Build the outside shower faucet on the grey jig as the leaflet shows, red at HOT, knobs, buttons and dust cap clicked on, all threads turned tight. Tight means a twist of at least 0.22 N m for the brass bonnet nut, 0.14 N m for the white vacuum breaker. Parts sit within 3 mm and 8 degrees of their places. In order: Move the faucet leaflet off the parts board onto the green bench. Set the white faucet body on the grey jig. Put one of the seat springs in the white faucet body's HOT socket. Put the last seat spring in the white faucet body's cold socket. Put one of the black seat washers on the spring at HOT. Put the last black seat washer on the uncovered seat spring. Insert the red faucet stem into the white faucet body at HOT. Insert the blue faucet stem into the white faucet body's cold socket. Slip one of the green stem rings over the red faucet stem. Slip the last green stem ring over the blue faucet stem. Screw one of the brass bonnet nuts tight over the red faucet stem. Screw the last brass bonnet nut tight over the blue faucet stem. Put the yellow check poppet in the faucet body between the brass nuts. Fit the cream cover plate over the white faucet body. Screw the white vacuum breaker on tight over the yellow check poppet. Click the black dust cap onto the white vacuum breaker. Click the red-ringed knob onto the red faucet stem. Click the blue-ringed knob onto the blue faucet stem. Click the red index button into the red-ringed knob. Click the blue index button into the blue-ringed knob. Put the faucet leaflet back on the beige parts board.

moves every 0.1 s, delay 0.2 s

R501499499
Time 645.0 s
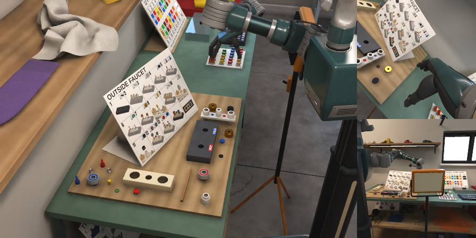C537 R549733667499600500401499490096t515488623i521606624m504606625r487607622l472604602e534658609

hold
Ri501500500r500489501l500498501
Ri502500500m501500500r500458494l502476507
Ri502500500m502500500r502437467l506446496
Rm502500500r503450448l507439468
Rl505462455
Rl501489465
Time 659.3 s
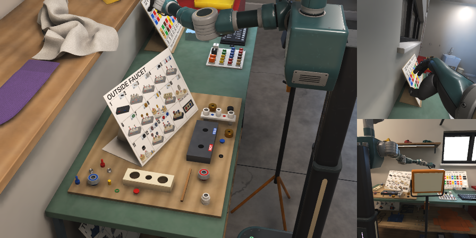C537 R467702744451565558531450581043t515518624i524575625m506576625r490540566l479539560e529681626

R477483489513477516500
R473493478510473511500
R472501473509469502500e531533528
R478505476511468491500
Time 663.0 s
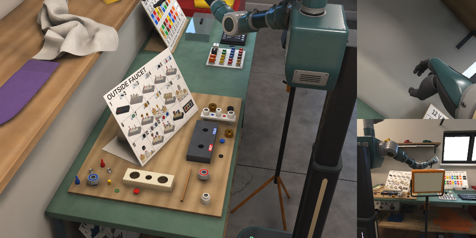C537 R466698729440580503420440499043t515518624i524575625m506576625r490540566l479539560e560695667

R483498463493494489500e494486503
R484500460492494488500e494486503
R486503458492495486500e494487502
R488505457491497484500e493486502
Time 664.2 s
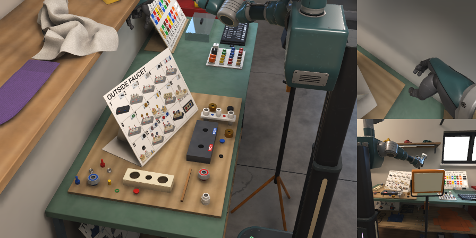C537 R458710686505596474401507507043t515518624i524575625m506576625r490540566l479539560e554682668

R515520488502512481500e494490499
R516519492503512482500e495489499
R516517495504512484500e495490499
R516515499504512486500e495490499
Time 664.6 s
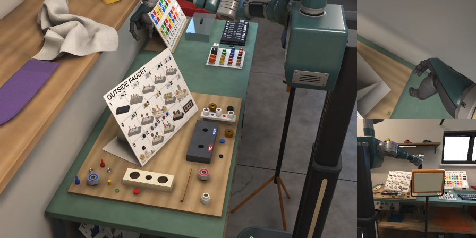C537 R464719681528592473409534523043t515518624i524575625m506576625r490540566l479539560e553678669

R515512500505511488500e496494498
R513509501505509490500e496494497
R511507500504507493500e496497498
R508505500503505495500e497496498
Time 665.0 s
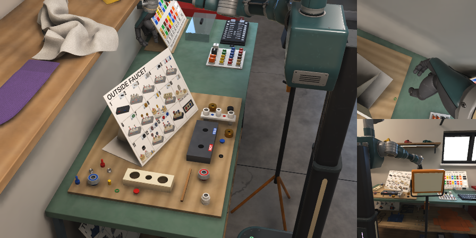C537 R470724682540588474421547539043t515518624i524575625m506576625r490540566l479539560e552676669

R506503499502504497500
R504501499
hold
hold
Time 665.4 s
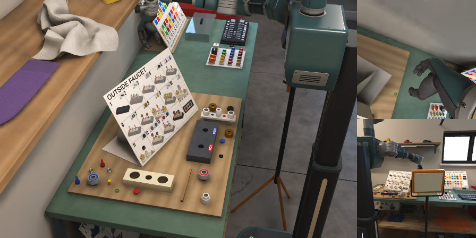C537 R472726682542587474426550545043t515518624i524575625m506576625r490540566l479539560e552675669

hold
R501489496
R500479493
R497473483500500500500
R494475470
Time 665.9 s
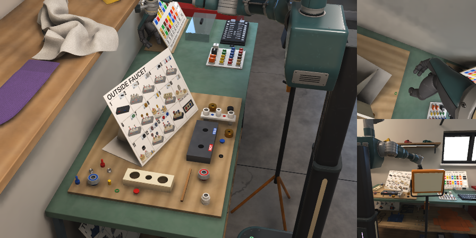C537 R472722682542587474426550545043t515518624i524575625m506576625r490540566l479539560e552674670

R490480456
R487485447
R487491443
R487492443e483498482
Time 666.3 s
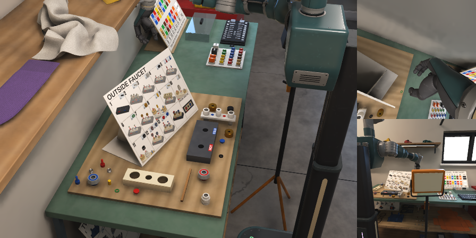C537 R468714667543587474426550545043t515518624i524575625m506576625r490540566l479539560e549672667

R487493443
R487493444
R488494446
R489493448
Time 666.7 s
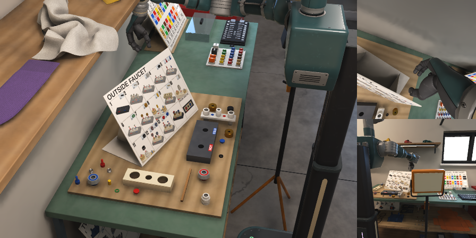C537 R463712644543587474426550545043t515518624i524575625m506576625r490540566l479539560e542672659

R490494453
R491495459
R493496466
R494496471499500500500
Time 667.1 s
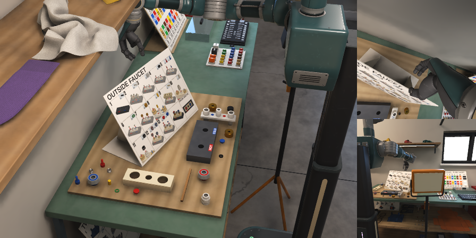C537 R458709626543587475426550545043t515518624i524575625m506576625r490540566l479539560e535672649

R496497476e492494486
R497497481
R499498489
hold
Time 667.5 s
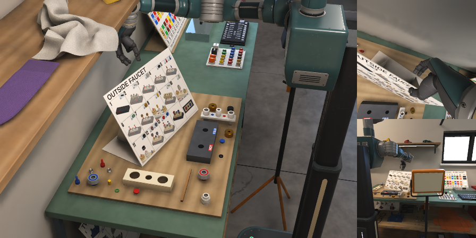C537 R456708616543586474426551545043t515518624i524575625m506576625r490540566l479539560e532670644

hold
hold
hold
hold
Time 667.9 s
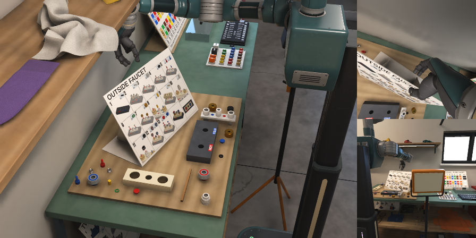C537 R456708615543586474426551545043t515518624i524575625m506576625r490540566l479539560e532670643

hold
hold
R501500499
hold
R502500499
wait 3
R507507496
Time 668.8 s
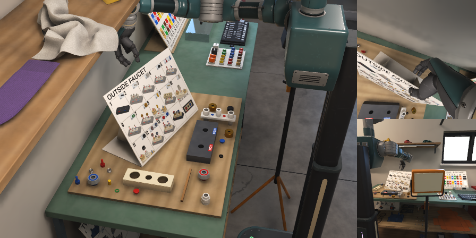C537 R456708615543586474426551544043t515518624i524575625m506576625r490540566l479539560e532670643

R513515494
R518523493
R519525492t500503500i500498500m500498500
R517525491t500508500i500492500m500492500
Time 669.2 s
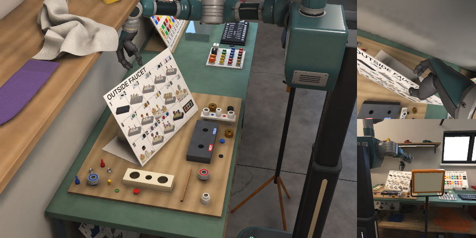C537 R460714614543586474426551545043t515518624i524575625m506576625r490540566l479539560e535675646

R514523491t500502500i500499500m500499500
R510518492t500508499i500497500m500497500r500500499l500500498
R508514494t500502500i500497500m500497500r500500501l500500499
R505508496t500503500r500500501
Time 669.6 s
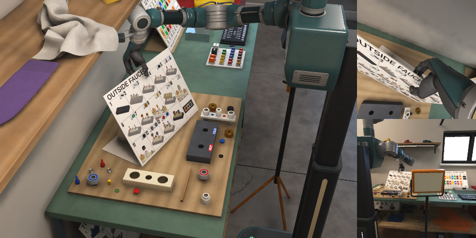C537 R465723611543586474426550545034t515523624i524572625m506572625r490540565l479539560e538682649

R505507496500500500500t500502500i500496500m500496500l500500501
Rt500503500i500496500m500496500
Rt500503500i500496500m500496500
Rt500503500i500496500m500496500
